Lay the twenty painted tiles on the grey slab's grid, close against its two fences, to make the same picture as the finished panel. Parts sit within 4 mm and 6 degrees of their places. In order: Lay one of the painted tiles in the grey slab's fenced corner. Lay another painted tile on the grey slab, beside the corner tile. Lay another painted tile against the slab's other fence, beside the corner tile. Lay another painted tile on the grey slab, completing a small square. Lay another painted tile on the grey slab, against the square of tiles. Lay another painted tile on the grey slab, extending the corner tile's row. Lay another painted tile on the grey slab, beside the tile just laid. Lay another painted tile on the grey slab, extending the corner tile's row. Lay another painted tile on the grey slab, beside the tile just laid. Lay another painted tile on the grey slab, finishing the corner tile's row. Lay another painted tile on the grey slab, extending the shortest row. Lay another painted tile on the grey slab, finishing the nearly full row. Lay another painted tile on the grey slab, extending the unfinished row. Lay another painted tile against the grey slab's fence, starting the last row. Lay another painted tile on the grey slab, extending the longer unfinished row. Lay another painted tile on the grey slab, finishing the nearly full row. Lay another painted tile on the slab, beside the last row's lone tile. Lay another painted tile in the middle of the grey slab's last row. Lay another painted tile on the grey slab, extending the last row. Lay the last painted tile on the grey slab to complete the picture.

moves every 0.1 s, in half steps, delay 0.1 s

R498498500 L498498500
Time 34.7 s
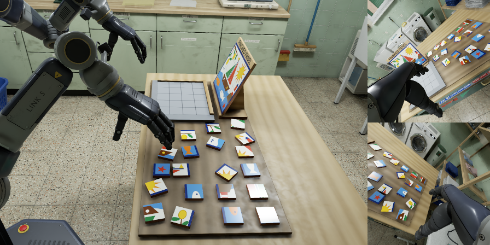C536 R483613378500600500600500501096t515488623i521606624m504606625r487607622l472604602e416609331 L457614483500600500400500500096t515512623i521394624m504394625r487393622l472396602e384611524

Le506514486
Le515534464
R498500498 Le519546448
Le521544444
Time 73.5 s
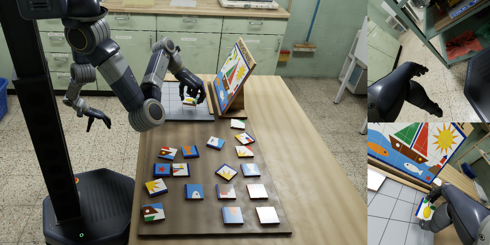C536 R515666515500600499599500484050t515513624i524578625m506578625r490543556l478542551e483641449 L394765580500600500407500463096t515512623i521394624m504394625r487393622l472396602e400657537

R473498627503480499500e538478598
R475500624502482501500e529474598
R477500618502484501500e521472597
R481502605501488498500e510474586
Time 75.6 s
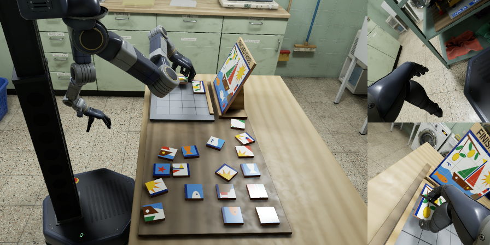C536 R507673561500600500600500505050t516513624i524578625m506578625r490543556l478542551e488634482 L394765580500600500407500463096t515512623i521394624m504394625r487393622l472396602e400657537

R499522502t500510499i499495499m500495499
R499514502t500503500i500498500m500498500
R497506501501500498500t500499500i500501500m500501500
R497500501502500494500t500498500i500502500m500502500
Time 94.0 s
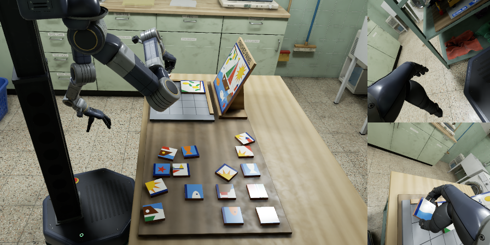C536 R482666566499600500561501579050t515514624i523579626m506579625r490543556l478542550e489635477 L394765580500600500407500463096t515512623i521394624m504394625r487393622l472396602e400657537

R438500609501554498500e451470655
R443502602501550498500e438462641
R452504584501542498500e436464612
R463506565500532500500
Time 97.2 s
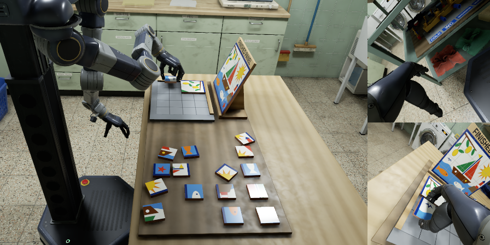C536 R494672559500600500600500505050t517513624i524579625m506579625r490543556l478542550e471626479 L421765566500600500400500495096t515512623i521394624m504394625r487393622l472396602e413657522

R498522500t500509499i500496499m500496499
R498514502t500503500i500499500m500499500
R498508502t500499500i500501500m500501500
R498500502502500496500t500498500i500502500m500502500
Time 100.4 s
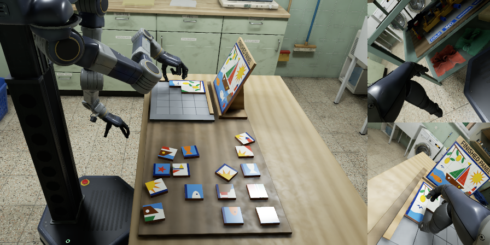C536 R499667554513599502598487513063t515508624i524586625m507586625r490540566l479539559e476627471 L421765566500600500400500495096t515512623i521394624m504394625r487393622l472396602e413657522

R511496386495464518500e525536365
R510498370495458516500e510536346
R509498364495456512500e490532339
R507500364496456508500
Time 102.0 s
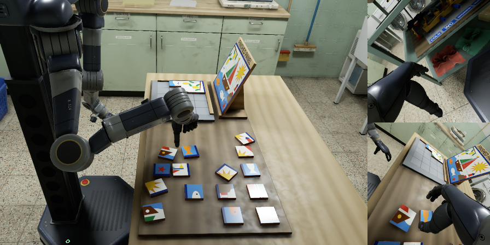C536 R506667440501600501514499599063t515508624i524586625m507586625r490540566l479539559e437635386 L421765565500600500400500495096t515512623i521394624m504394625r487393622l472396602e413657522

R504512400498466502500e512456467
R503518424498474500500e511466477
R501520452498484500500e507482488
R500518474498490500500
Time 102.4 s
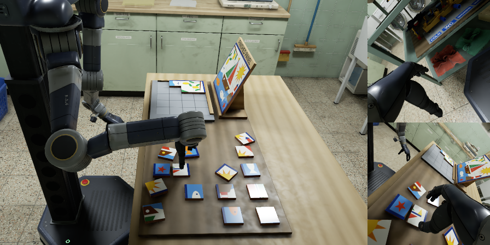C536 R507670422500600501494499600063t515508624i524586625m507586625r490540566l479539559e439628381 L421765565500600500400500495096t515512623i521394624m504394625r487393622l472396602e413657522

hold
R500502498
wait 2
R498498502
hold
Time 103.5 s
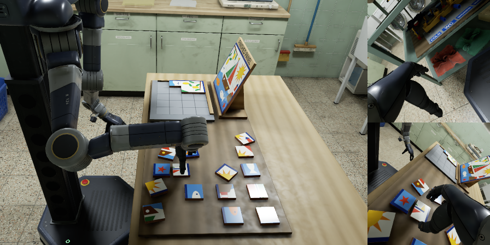C536 R508672421500600500492500600063t515508624i524586625m507586625r490540566l479539559e440628381 L421765565500600500400500495096t515512623i521394624m504394625r487393622l472396602e413657522

R500526502
R500530502
R498528502t500504500i500495500m500496500
R498520502t500505500i500494500m500495500
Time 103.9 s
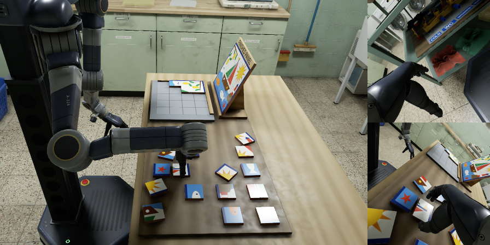C536 R508678421500600500492500600062t515508624i524585625m507585625r490540566l479539559e439630383 L421765565500600500400500495096t515512623i521394624m504394625r487393622l472396602e413657522

R498512502t500505500i500494500
Rt500505500i500495500m500495500
R498500500t500504500i500495500m500495500
Rt500499500i500500501m500495500
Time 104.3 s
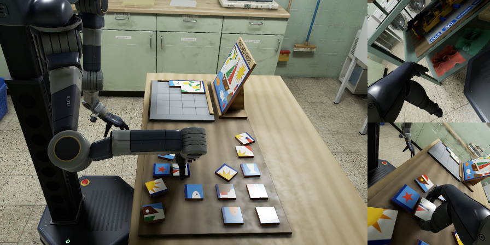C536 R508679422500600500492500600052t515512624i524579625m507580625r490540566l479539559e439631383 L421765565500600500400500495096t515512623i521394624m504394625r487393622l472396602e413657522

Rt500504500i500499500m500499500
Rt501509499i499497499m499498499r500500498l500500498
Rt501514499i499494499m499497499r500500497
R498494502t501512499l501500497
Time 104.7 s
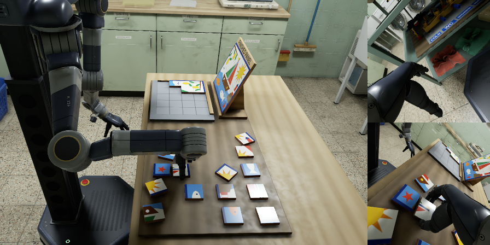C536 R508679421500600500492500600051t515513624i524579625m506580625r490540564l479539558e439631383 L421765565500600500400500495096t515512623i521394624m504394625r487393622l472396602e413657522

R499474508t500512499i500493500m500494499r500500497
R501454520r500500497l501501498
R505442546l500500498e522482493
R511442575r500500497l500500498e536482500
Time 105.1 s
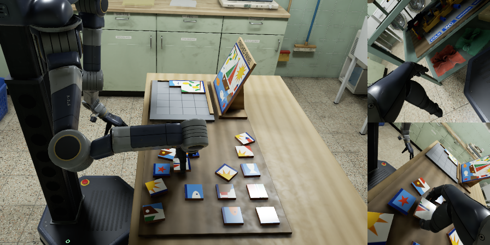C536 R508671426500600500492500600051t515513624i524579626m506579625r490540561l479540555e441629382 L421765565500600500400500495096t515512623i521394624m504394625r487393622l472396602e413657522

R518460603e549492515
R520482624r500501497l500501498e558502528
R520494632e566504538
R521496636500502500500e569502546
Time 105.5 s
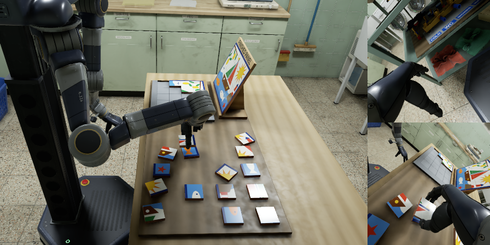C536 R513666451500600500492500600051t515513624i524579626m506579625r490541558l479540553e454628388 L421765566500600500400500495096t515512623i521394624m504394625r487393622l472396602e413657522

R521498638r500501498l500501498e573498553
R521498636e574496561
R523498636502502498500e574492569
R523498636r499501499e571486579
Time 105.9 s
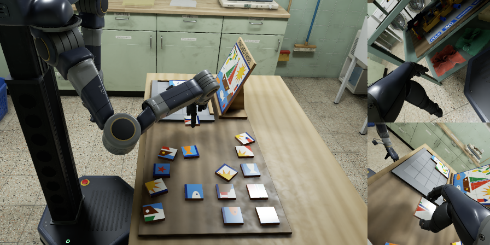C536 R518666481499600500493500600050t515513624i524579626m506579625r490542557l478541551e471626401 L421765566500600500400500495096t515512623i521394624m504394625r487393622l472396602e413657522

R521498636500502498500e569482589
R523498636e562480596
R522500630e552480599
R520502622e540478599
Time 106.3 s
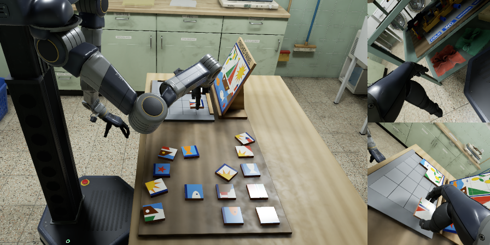C536 R523666510499600499494501600050t515513624i524579626m506579625r490542556l478541551e484622422 L421765566500600500400500495096t515512623i521394624m504394625r487393622l472396602e413657522

R518506601502502498500e529482588
R515510579e515488573
R511512551e507494551
R506512528
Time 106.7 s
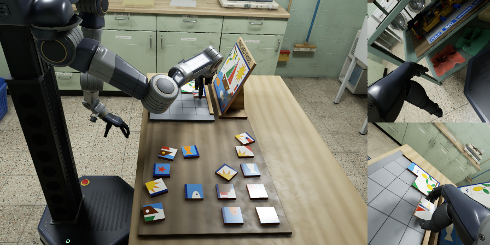C536 R526668528499600500494500600050t515513624i524579626m506579625r490542556l478541551e489619438 L421765566500600500400500495096t515512623i521394624m504394625r487393622l472396602e413657522

R503508510
hold
hold
hold
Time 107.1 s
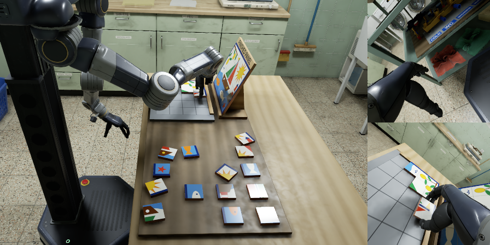C536 R527669530500600500494500600050t515513624i524579626m506579625r490542556l478541551e489619440 L421765566500600500400500495096t515512623i521394624m504394625r487393622l472396602e413657522

hold
R498500498
R498500496
hold
hold
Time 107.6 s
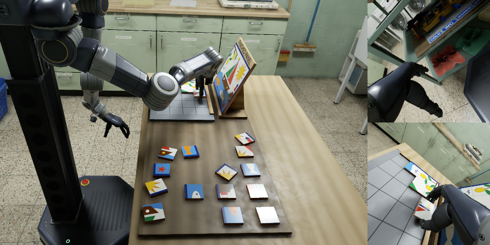C536 R527670529500600500494500600050t515513624i524579626m506579625r490542556l478541551e489619439 L421765566500600500400500495096t515512623i521394624m504394625r487393622l472396602e413657522

hold
R498510498500502500500
R498524498500504500500
R500526498
R500520500t501509499i499495499m500496499
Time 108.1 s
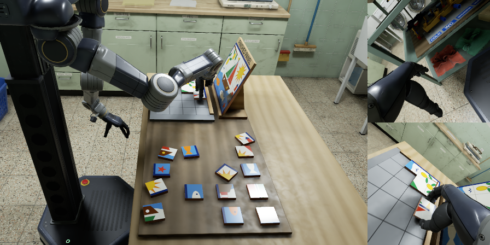C536 R527673529500600500496500600050t515513624i524579626m506579625r490542556l478541551e488621440 L421765566500600500400500495096t515512623i521394624m504394625r487393622l472396602e413657522

R502514500t500503500i500498500m500499500
R502508500t500499500i500501500m500501500
R500498498504500498500t500498500i500502500m500502500
R498492496510500499500t500497500i500504500m500503500
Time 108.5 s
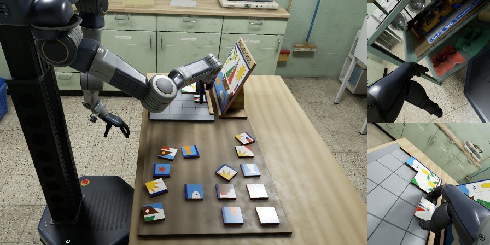C536 R528676529500600501496499600054t515512624i524580626m506581625r490542556l478541551e487622440 L421765566500600500400500495096t515512623i521394624m504394625r487393622l472396602e413657522

R496490496518498501500t500496500i500505500m500504500
R492490496522498501500t500496500i500505500m500505500r500500503l500499501
R492494501522498501500r500499504l500498505
R495494512518498501500m500502500r500498507l500499504
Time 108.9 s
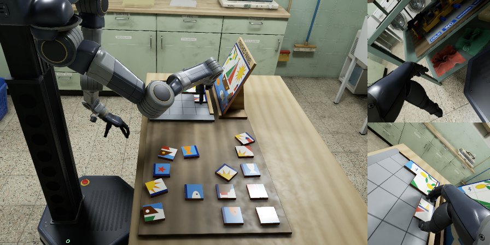C536 R527674529499599514495486599062t514508624i524585626m506585625r490542557l478541552e484627436 L421765566500600500400500495096t515512623i521394624m504394625r487393622l472396602e413657522

R501496520510500501500r500500504l500499503
R500498526r500500504l501500502
R500498524r500500502
R499498518r500500502l501500502e507488514
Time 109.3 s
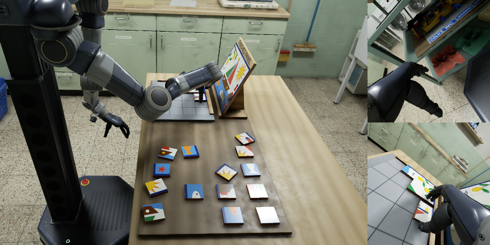C536 R527674534499598520495480598064t515507624i524586626m506586625r490541563l478540556e484627439 L421765566500600500400500495096t515512623i521394624m504394625r487393622l472396602e413657522

R497498510t500501500r500500502l500500502
hold
Rr500499501l500500502
Rr500499501
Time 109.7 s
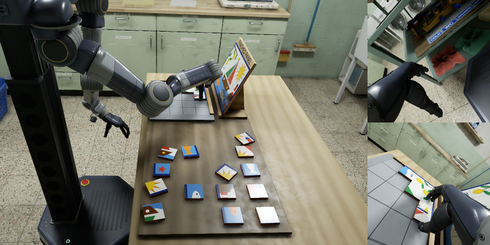C536 R527674536499598520495480598064t515507624i524586626m506586625r490541566l478540559e484626440 L421765566500600500400500495096t515512623i521394624m504394625r487393622l472396602e413657523

R498498498
R499498492t501502500
R499492486
R501474482496502500500t500501500
R501456478492506499500
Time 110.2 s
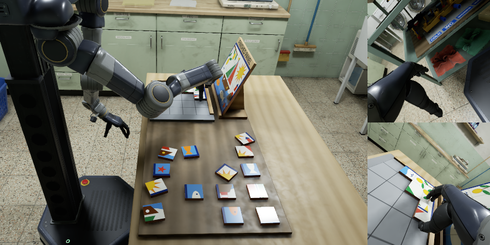C536 R527672534499598520495480598063t515508624i524586626m506586625r490540566l478540559e485626438 L421765566500600500400500495096t515512623i521394624m504394625r487393622l472396602e413657523

R507462458488516499500t500499500
R512480431484524501500
R518490403482534501500e495490426
R523496383482542503500e485490415
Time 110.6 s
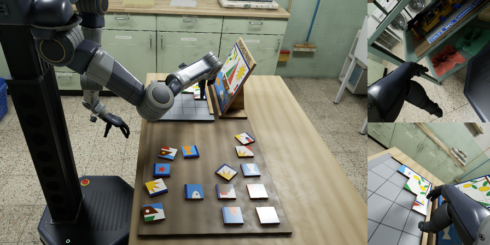C536 R530666522501600510509490599063t515508624i524586626m506586625r490540566l478540559e485623426 L421765566500600500400500495096t515512623i521394624m504394625r487393622l472396602e413657522

R528500372486544503500e473498414
R530500370490544503500e465504420
R532500370496546504500e459508425
R534498370498546502500e452508431
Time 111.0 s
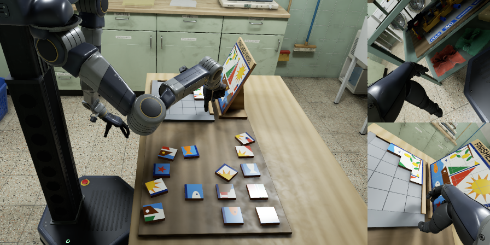C536 R536666494500600500542499591063t515508624i524586626m506586625r490540566l478540559e477624408 L421765566500600500400500495096t515512623i521394624m504394625r487393622l472396602e413657522

R536498368498544500500e452508439
R536498370500544500500e455506447
R538500370500544500500e459504455
R538500370498544500500e464500464
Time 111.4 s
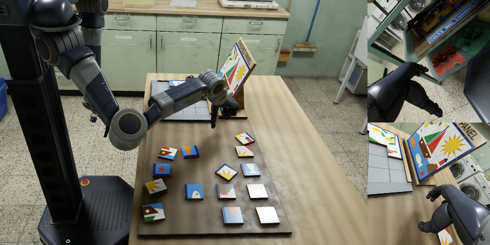C536 R545666465500600501570499572063t515508624i524586626m506586625r490540566l478540559e467625396 L421765566500600500400500495096t515512623i521394624m504394625r487393622l472396602e413657522

R540498370498542500500e470496470
R542498372500542500500e478494475
R542498372500544500500e483490479
R542498372498542500500e491488483
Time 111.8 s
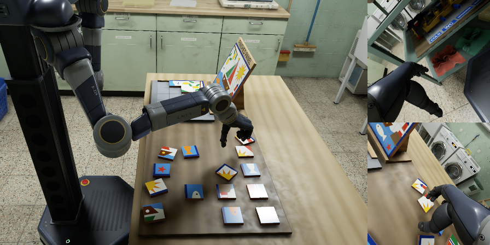C536 R555666434500600501591500541063t515508624i524586626m506586625r490540566l478540559e461624390 L421765565500600500400500495096t515512623i521394624m504394625r487393622l472396602e413657522

R540500376498540500500e499486488
R537504386500538500500e504486492
R532508406500532498500
R525516427498524498500
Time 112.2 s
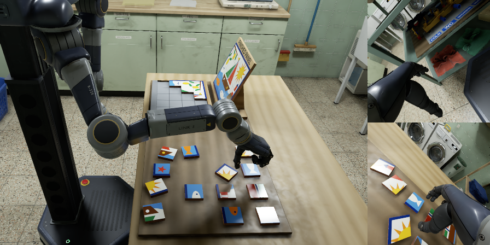C536 R563667411499600501599500517063t515508624i524586626m506586625r490540566l478540559e462622388 L421765565500600500400500495096t515512623i521394624m504394625r487393622l472396602e413657522

R517520453498516500500
R510518473498510500500
R503510490
hold
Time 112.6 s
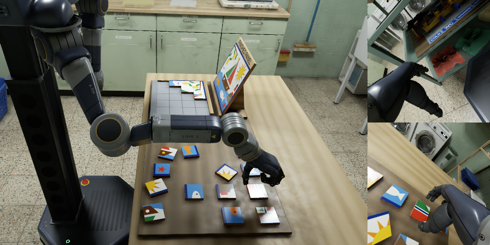C536 R566671401500600500600500506063t515508624i524586626m506586625r490540566l478540559e463622389 L421765565500600500400500495096t515512623i521394624m504394625r487393622l472396602e413657522

R498498502
hold
R498500502
R500512502
R500526504500498500500
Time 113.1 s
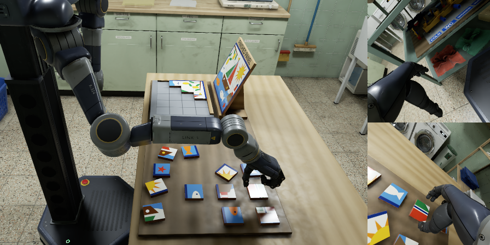C536 R566673401500600500600500506063t515508624i524586626m506586625r490540566l478540559e463622390 L421765565500600500400500495096t515512623i521394624m504394625r487393622l472396602e413657522

R498530504
R498526504t500504500i500496500m500496500
R498518502t500505500m500495500
R498510502i500495500m500495500
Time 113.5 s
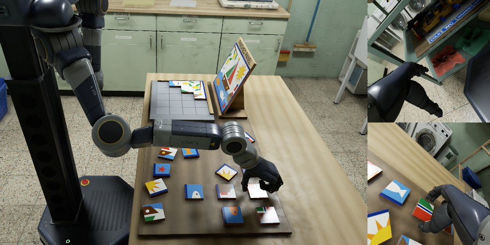C536 R566678401500600500600500507060t515509624i524584626m506584625r490540566l478540559e463624391 L421765565500600500400500495096t515512623i521394624m504394625r487393622l472396602e413657522

Rt500504500i500495500m500495500
Rt500504500i500495500m500495500
R498498500t500499500i500495500m500495500
Rt500503500i500499500m500499500
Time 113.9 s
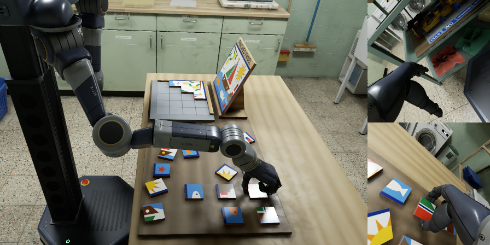C536 R566679401500600500600500507052t515512624i524579626m506579625r490540566l478540559e463625392 L421765565500600500400500495096t515512623i521394624m504394625r487393622l472396602e413657522

Rt500509499i499498499m500498499r500500498l501500498
Rt501515499i499497500m500497499r500500497
Rt501513499l501500497
Rt501512499i500493500m500493499r500500497
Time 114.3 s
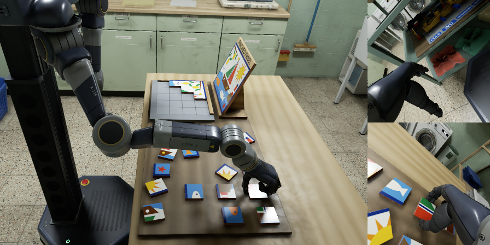C536 R566679401500600500600500507051t515514624i523580626m506580625r490540564l479540558e463625392 L421765565500600500400500495096t515512623i521394624m504394625r487393622l472396602e413657522

R498498504t500511499r500500497l501500498
Ri500493499l500500498
R498498504r500500497l500500498
hold
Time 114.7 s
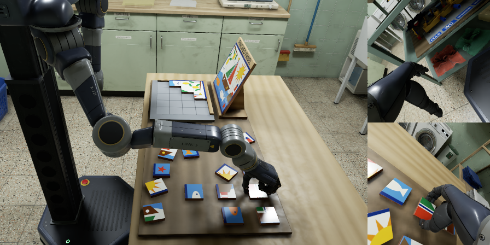C536 R566679402500600500600500507050t515513625i524579626m507579625r490540560l479540555e463625392 L421765565500600500400500495096t515512623i521394624m504394625r487393622l472396602e413657522

Rt501512498r500501497l500501498
hold
R498484506
R495462512500496500500r500501498l500501498e499484488
R486444527500490498500e495484484
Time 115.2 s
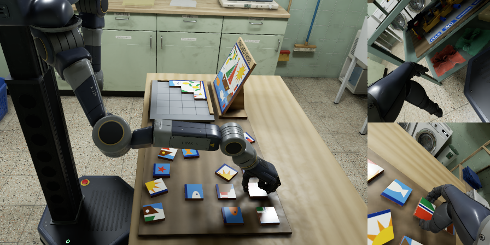C536 R566676403500600500600500508050t515513624i524579626m507579625r490541558l478541553e463623390 L421765565500600500400500495096t515512623i521394624m504394625r487393622l472396602e413657522

R475438554500482500500e491488485
R463450582500472500500r500501499e491496489
R455472605500464500500e492506497
R448490619500458500500e494514506
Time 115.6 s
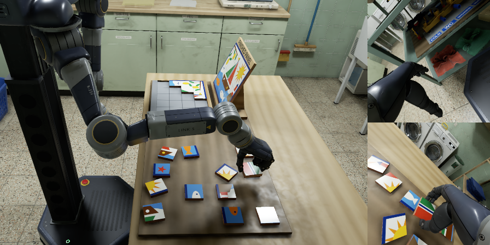C536 R558666422501600500595500531050t515513624i524579626m507579625r490542556l478541551e460623388 L421765566500600500400500495096t515512623i521394624m504394625r487393622l472396602e413657522

R446496625500456502500e501514512
R446498627500456500500e507512514
R446500627500456500500e513510519
R446498627502456500500e521508523
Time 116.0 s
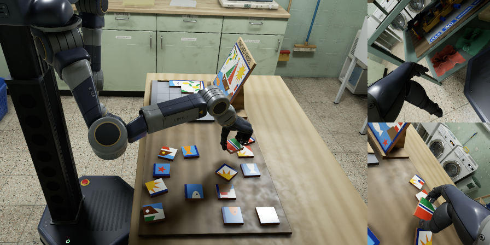C536 R546666450501600500579500561050t515513624i524579626m507579625r490542556l478541551e461626391 L421765565500600500400500495096t515512623i521394624m504394625r487393622l472396602e413657522

R446498625502456500500e528504526
R446498625500456502500e534502532
R446498625500456500500e540498541
R446498627500456500500e543496545
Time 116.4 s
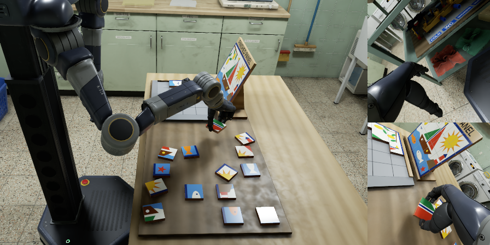C536 R536666473500600500558500581050t515513624i524579626m507579625r490542556l478541551e468626398 L421765565500600500400500495096t515512623i521394624m504394625r487393622l472396602e413657522

R446500627500456500500e547494553
R446498625502456500500e548494561
R446498625502458500500e548490569
R448498621500458500500e545490577
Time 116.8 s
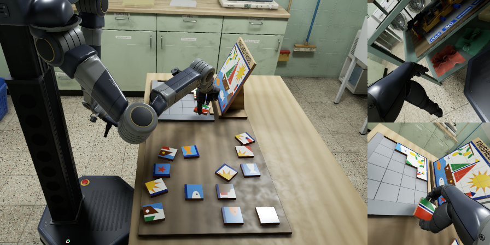C536 R525666501500600500529500596050t515513624i524579626m507579625r490542556l478541551e478624411 L421765566500600500400500495096t515512623i521394624m504394625r487393622l472396602e413657522

R451500617500458500500e541488583
R455504603502464500500e531490578
R463508584502472500500e522492566
R472510558502480500500
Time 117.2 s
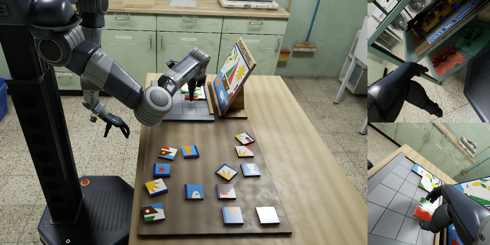C536 R515668525500600500500500600050t515513624i524579626m507579625r490542556l478541551e486622428 L421765566500600500400500495096t515512623i521394624m504394625r487393622l472396602e413657522

R482512535500486498500
R491510517
R496504506502498500500
hold
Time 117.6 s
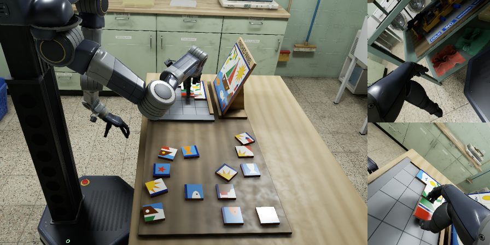C536 R513669529500600500495500600050t515513624i524579626m507579625r490542556l478541551e486622433 L421765566500600500400500495096t515512623i521394624m504394625r487393622l472396602e413657522

R498498498
hold
hold
Rt502513499r499501499
R498500498
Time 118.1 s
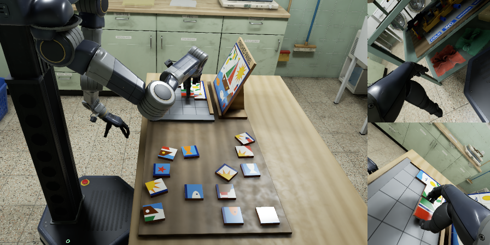C536 R513669529500600500495500600050t515513624i524579626m507579625r490542556l478541551e486622432 L421765566500600500400500495096t515512623i521394624m504394625r487393622l472396602e413657522

hold
R498498498
R498498498
hold
R498500498
R498512500498504500500
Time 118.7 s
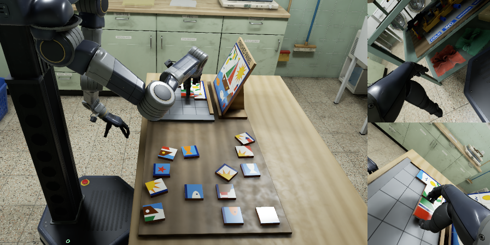C536 R513669529500600500495500600050t516513624i524579626m507579625r490543556l478542551e486623432 L421765566500600500400500495096t515512623i521394624m504394625r487393622l472396602e413657522

R500522500498508500500
R500524500
R500520498t500509499i499496499m499496499
R502514498t500503500i500499500m500498500
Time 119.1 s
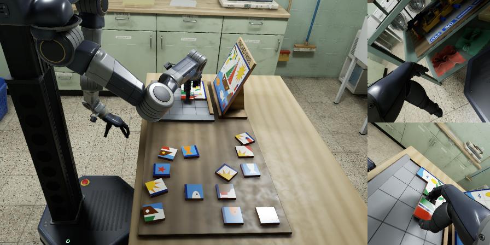C536 R513674529500600499498501600051t516513624i524579625m506579625r490543556l478542551e485625433 L421765566500600500400500495096t515512623i521394624m504394625r487393622l472396602e413657522

R502508500502500500500t500499500i500501500m500501500
R502500500506500500500t500498500i500502500m500502500
R500494498510498499500t500497500i500503500m500504500
R494492496516496499500t500496500i500504500m500504500
